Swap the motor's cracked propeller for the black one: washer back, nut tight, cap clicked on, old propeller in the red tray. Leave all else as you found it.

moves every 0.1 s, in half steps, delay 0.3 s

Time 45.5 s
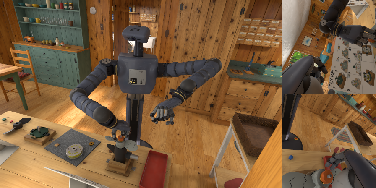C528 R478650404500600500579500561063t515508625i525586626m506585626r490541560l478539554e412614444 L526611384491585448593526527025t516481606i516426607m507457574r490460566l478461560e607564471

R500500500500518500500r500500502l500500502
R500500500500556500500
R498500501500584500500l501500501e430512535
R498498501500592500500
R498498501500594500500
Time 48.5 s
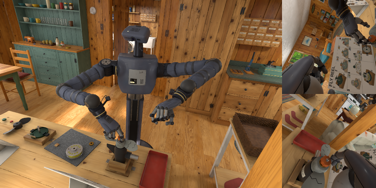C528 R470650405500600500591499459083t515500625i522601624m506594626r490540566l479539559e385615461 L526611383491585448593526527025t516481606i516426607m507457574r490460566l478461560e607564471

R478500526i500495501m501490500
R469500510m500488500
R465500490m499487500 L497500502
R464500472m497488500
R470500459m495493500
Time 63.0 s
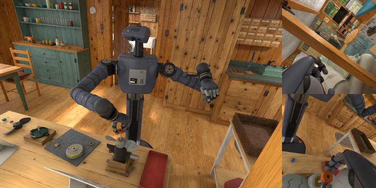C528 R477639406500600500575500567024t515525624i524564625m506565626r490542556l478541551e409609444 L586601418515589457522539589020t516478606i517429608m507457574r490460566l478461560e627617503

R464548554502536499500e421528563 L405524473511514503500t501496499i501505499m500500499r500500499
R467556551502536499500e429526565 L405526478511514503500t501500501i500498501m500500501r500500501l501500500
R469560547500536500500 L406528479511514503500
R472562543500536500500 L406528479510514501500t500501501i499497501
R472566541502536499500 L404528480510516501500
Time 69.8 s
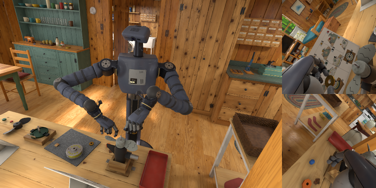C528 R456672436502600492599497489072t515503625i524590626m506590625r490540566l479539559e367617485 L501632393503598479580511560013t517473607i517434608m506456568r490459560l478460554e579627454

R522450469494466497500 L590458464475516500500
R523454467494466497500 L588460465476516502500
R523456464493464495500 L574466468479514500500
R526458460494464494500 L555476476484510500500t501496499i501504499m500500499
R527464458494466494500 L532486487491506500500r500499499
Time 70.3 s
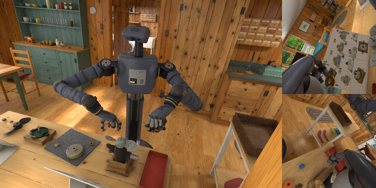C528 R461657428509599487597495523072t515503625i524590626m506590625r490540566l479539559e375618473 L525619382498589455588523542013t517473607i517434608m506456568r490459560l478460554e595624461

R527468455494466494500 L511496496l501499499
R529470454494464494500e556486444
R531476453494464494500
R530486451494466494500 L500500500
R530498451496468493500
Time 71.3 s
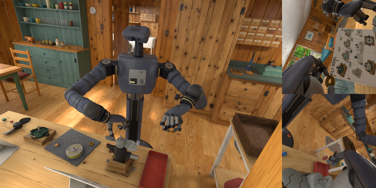C528 R477646404529595490562489578072t515503625i524590626m506590625r490540566l479539559e405616448 L536615377495585447590526533013t518473607i518434608m506456567r490458559l479459553e598623463

R498530501500500500500
R500514500
R500506500
hold
hold
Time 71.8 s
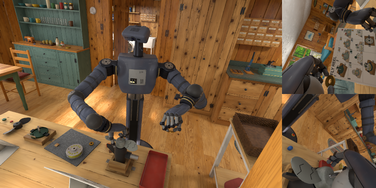C528 R478657404529595491560489580072t515503625i524590626m506590625r490540566l479539559e407621449 L536615377495585447591526533013t518473607i518434608m506456567r490458559l479459553e598623463

hold
Rt500504500i500496500m500495500
hold
Rt500504500i500496500m500495500
Rt500504500i500496500m500495500
Ri500496500m500495500
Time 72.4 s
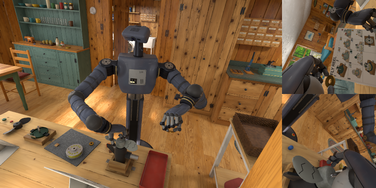C528 R478658404529595491560489580066t515506625i524587626m506587625r490540566l479539559e407621449 L536615377495585447591526533013t518473607i518434608m506456567r490458559l479459553e598623463

Rt500503500i500495500m500495500
Rt500504500i500495500m500495500
Ri500495500m500495500
Rt500504500i500495500m500501500
R500500500t500504500i500495500m500501500
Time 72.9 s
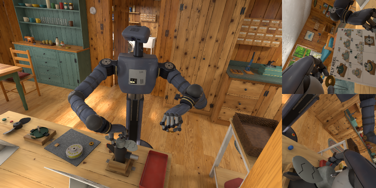C528 R478658404529595491560489580054t515511625i524580626m506580625r490540566l479539559e407621449 L536615377495585447591526533013t518473607i518434608m506456567r490458559l479459553e598623463

Rt500503500i500498500m500498500
Rt501511499i499494499m500493499r500500498l500500499
Rt501519497i499490498m500489498r500500497l500500497
Rt502521496i499489498m500489497
R500494500t502523496i499487498m500488497r500500497l501501497
R500482500r500500497
R500464500l501501498
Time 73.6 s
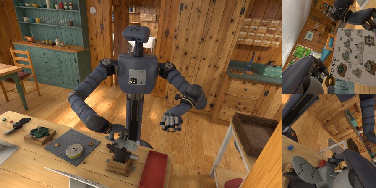C528 R478658404529595491560490580048t515515625i524577625m506578625r490540563l479540557e407621449 L536615377495585447590526533013t518473607i518434608m506456567r490458559l479459553e598623463

R500446500r500500497l500500498e494472494
R500436500
R500434500r500501497l500500498
R503434501500502500500
R507438501500508500500
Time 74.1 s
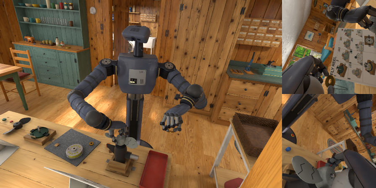C528 R478649403529595490560490579047t515514625i524576625m506577625r490540559l479540554e406616447 L536615377495585447590526533013t518473607i518434608m506456567r490458559l479459553e598622463

R518452499500516500500r500501499l500501499
R535474497500526500500
R545500495500532500500e498502501
R552520494501536497500r499501499e497512504
R552532494499538498500e498518505
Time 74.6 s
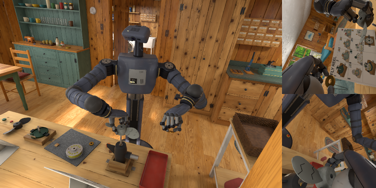C528 R481633403528595488567490574047t515514625i524576625m506577625r490542557l478541552e406611446 L536615377495585447591526533013t518473607i518434608m506456567r490458559l479459553e598623463

R550538495500536500500
R548540496500536500500
R548542496499538498500
R547544494499538498500
R545544495499536498500
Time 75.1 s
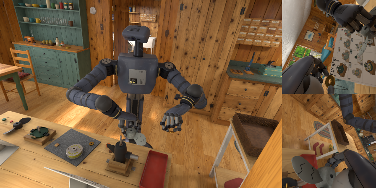C528 R494640401522595480588490547047t515514625i524576625m506577625r490542556l478542551e407615446 L536615377495585447591526533013t518473607i518434608m506456567r490458559l479459553e598622463

R545544495499536498500
R545546495500538500500 L500498500498500501500
R544548496498538501500
R544546496497536499500
R544548496499536498500
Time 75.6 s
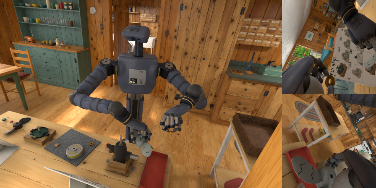C528 R507653399514595473599489513047t515514625i524576625m506577625r490542556l478542551e411620447 L536615377495585447590527533013t518473607i518434608m506456567r490458559l479459553e598623463

R541550495500536500500
R540548494498538501500
R541550495498538501500
R539552496500538500500
R537552496500536500500e556536510
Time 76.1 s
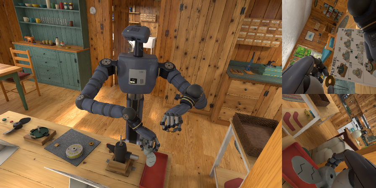C528 R519666398504595470597489478047t515514625i524576625m506577625r490542556l478542551e421628447 L536615377494584446590527533013t518473607i518434608m506456567r490458559l479459553e598623463

R531554494498534501500e555534513
R525556495498532501500e551536517
R515550498498524501500
R507538501498512501500
R500522500498504501500
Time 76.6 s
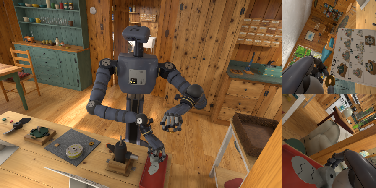C528 R528680396494595471584489447047t515514625i524576625m506577625r490542556l478542551e436638450 L536615377494584446590527533013t518473607i518434608m506456567r490458559l479459553e598623463

R498508501 L498500501
hold
R500500500
hold
R500502500
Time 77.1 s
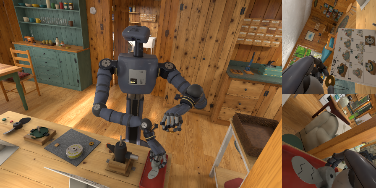C528 R530687396491595470579489440047t515514625i524576625m506577625r490542556l478542551e439641452 L536615377494584446590527533013t518473607i518434608m506456567r490458559l479459553e598623463

R498510501501500502500
R498522501499502503500
R498534501499502503500
R498538501
R500534500
R500524500
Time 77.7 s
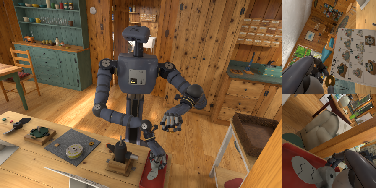C528 R530691396489595470579490439047t515514625i524576625m506577625r490542556l478542551e440643453 L536615377494584446590527533013t518473607i518434608m506456567r490458559l479459553e598623463

R501514502
R499508503
hold
R500500500
hold
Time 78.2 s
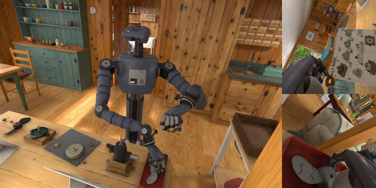C528 R529699396489595471579490439047t515514625i524576625m506577625r490542556l478542551e442645455 L536615377494584446590527533013t518473607i518434608m506456567r490458559l479459553e598623463

hold
Rt501512499i499494499m500494499
Rt499500500i500499500m500499500
Rt500499500i500502500m500501500
Rt500498500i500503500m500503500
Rt500497500i500504500m500504500
Rt500493500i500508500m500508500r500499502l500499502
Rt500491500i500511500m500511500r501497503l500498504
Rt500494500i499509500m500508500r500499506l500499504
Rr500499504l500500503
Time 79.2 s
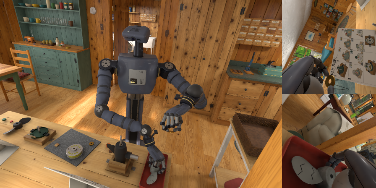C528 R530699396489595471579490439058t515509625i525582626m507582626r490542557l478541552e442645455 L536615377494584446590527533013t518473607i518434608m506456567r490458559l479459553e598623463

Rl500500503
R500494500r500500502
R500484500r500500502l501500502
R498466501r500500502
R496448500500502500500r500500502l501500501e489478485
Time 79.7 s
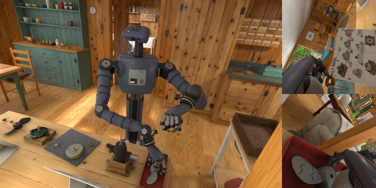C528 R530698396489595471579490439072t515503625i524590626m507590626r490540562l478540557e442645455 L536615377494584446590527533013t518473607i518434608m506456567r490458559l479459553e598623463

R492432498502508499500r500500502e488474482
R484424495503514498500l500499501e488476482
R472420495503520498500e482478485
R460418497503524498500e477478488
R446422502505526497500e467480491
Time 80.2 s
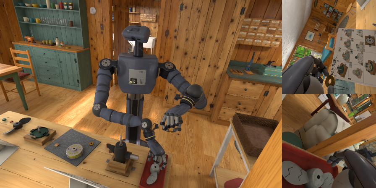C528 R527683396488595472575490435072t515503625i524591626m507590626r490540565l479540559e439640451 L536615377494584446590527533013t518473607i518434608m506456567r490458559l479459553e598623463

R433428508504528495500e458484494
R421434510504528495500
R414444514506528494500
R409452517506528494500
R404460521504528495500
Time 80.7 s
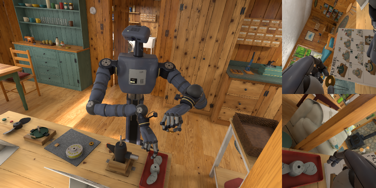C528 R511662397486597479556490418072t515503625i524591626m507590626r490540566l478539560e428635449 L536615377494584446590527533013t518473607i518434608m506456567r490458559l479459553e598623463

R403466522504530495500
R401470523504530495500e436492520
R399474524504528495500
R399480524504528495500
R400484526504528495500
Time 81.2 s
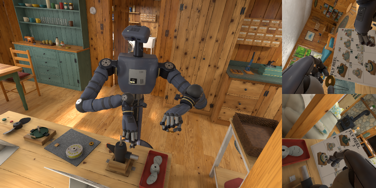C528 R485651403488598486531490406072t515503625i524591626m507590626r490540566l478539560e410634454 L536615377494584446590527533013t518473607i518434608m506456567r490458559l479459553e598623463

R398486527502530495500
R397488528502530495500
R398490530502528495500e426484553
R398492530502528495500e427480559
R398494530502528495500e430476567
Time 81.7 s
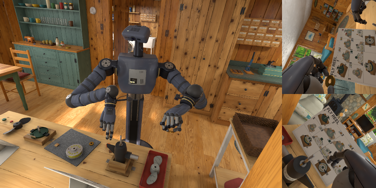C528 R457646410490599491504491400072t515503625i524591626m507590626r490540566l478539560e391633465 L536615377494584446590527533013t518473607i518434608m506456567r490458559l479459553e598623463

R399494529502528495500
R399496529501528493500
R398498532499528494500
R398500532499528494500
R398502532499530494500
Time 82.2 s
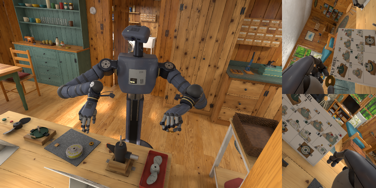C528 R429645418495600493477492403072t515503625i524591626m507590626r490540566l478539560e371626484 L536615377494584446590527533013t518473607i518434608m506456567r490458559l479459553e598623463

R398504532499530494500
R399504533497528495500
R403504531497528495500e486318577 L503500501
R403504531497528495500e512342558
R398504532495528496500e521376555
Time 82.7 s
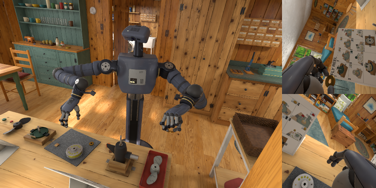C528 R400646427499600492451493413072t515503625i524591626m507590626r490540566l478539560e356596510 L535615377494584446590527533013t518473607i518434608m506456567r490458559l479459553e598623463

R398506534497528495500
R397508537497528495500 L496500500
R397512537495528496500
R400512535495528496500 L498498501
R402514534495528496500
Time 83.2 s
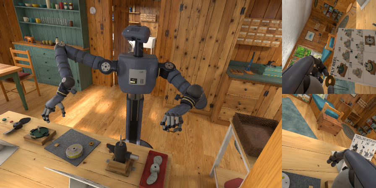C528 R373647435502599489429493430072t515503625i524591626m507590626r490540566l478539560e361564525 L536615377494584446590527533013t518473607i518434608m506456567r490458559l479459553e598623463

R402514534495530498500
R403516536495530498500
R403518536495528496500
R403520536496528497500
R403520536495528498500
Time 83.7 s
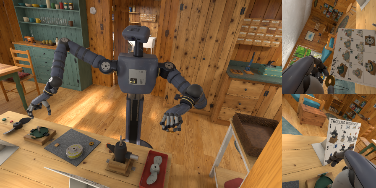C528 R345651445502598483412493452072t515503625i524591626m507590626r490540566l478539560e364560531 L536615377494584446590527533013t518473607i518434608m506456567r490458559l479459553e598623463

R406522537493528499500
R406524537493528499500
R406526537495528498500
R407528538495528498500
R408532540493530499500
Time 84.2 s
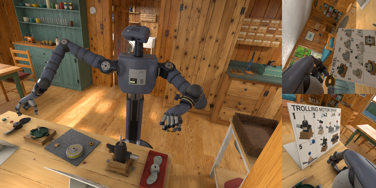C528 R318658454499597477403494478072t515503625i524591626m507590626r490540566l478539560e362563531 L536615377494584446590527533013t518473607i518434608m506456567r490458559l479459553e598623463

R410534539494530501500
R412536540494528501500
R415542541494528501500
R421548539494528501500
R430554539494528501500
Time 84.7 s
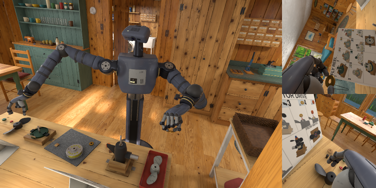C528 R292667465494596472400495505072t515503625i524591626m507590626r490540566l478539560e359572527 L535615377494584446590527533013t518473607i518434608m506456567r490458559l479459553e598623463

R446556535497524502500
R465558528497520502500
R481550520497514502500
R491536512499508503500
R497522506
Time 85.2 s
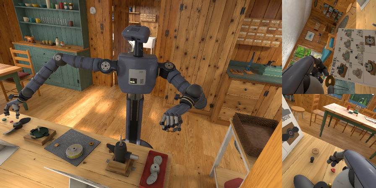C528 R275682475486594469404496529072t515503625i524591626m507590626r490540566l478539560e356587519 L535615377494584446590527533013t518473607i518434608m506456567r490458559l479459553e598623463

R500508500500502500500
R500500500
hold
hold
R503500498504494500500
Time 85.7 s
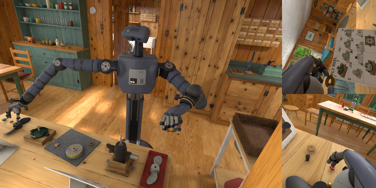C528 R273687476484594469406495533072t515503625i524591626m507590626r490540566l478539560e356592516 L535615377494584446590527533013t518473607i518434608m506456567r490458559l479459553e598623463

R507500496509488500500
R510498494513480499500
R514498492516474500500
R517498493518472499500
R517498493518474499500
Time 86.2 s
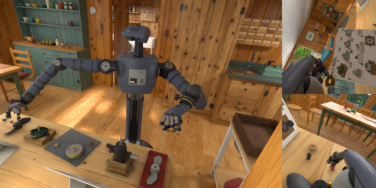C528 R275687476487596474403494524072t515503625i524591626m507590626r490540566l478539560e356591517 L535615377494584446590527533013t518473607i518434608m506456567r490458559l479459553e598623463

R512500493514478501500
R509500495510484501500
hold
hold
hold
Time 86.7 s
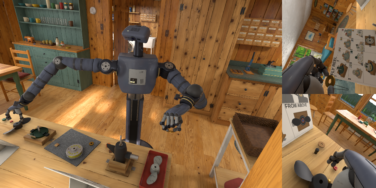C528 R279687474491599486400491501072t515503625i524591626m507590626r490540566l478539560e356589517 L535615377494584446590527533013t518473607i518434608m506456567r490458559l479459553e598623463

R500510500t500503500i500496500m500495500
R500520500
R502530499t500503500i500496500m500495500
R502538499t500503500i500496500m500495500
R500538500t500503500i500496500m500495500
